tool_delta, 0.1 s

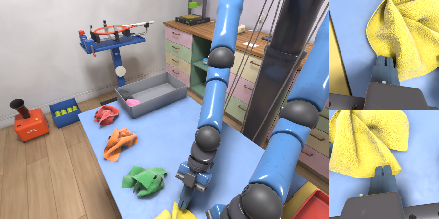R 41 587 265, -35 79 -51, -83 0 56, 2. L 86 588 158, -46 88 -8, -16 0 99, 2. Base. Camera 607, -2 62 79, 100 3 0

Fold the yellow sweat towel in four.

R510500488500500500498 L507500487500500500498 B500500500
